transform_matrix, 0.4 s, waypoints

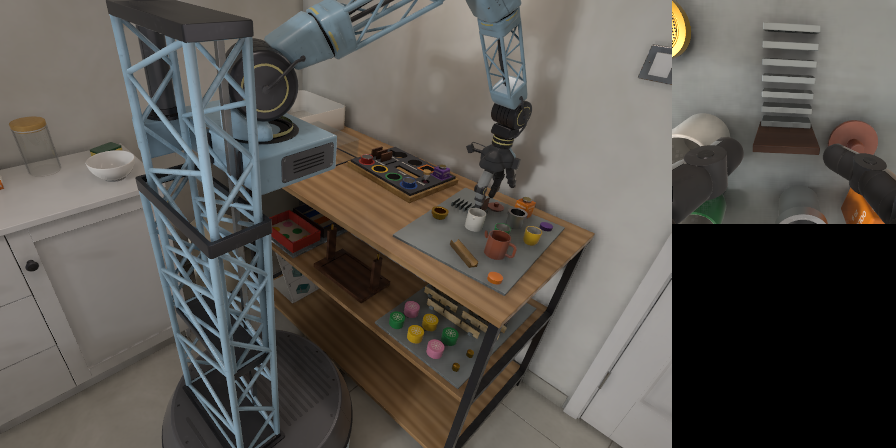R 755 -224 863, 0 0 -100, 100 7 0, 63, tips 0 -44 176, 30 125 157, 0 42 178, -30 123 158. Base. Camera -412 -721 1499, 59 59 -55, 73 -68 5
matrix: -0.067 0.998 0.003 0.755 0.998 0.067 0.005 -0.224 0.004 0.004 -1.000 0.863; gripper: 0.063; thumb: 0.000 -0.044 0.176; index: 0.030 0.125 0.157; middle: 0.000 0.042 0.178; ring: -0.030 0.123 0.158
base: 0.000 0.000 0.000

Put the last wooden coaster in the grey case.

matrix: -0.067 0.998 0.007 0.755 0.998 0.067 0.004 -0.225 0.003 0.007 -1.000 0.849; ring: -0.030 0.125 0.157
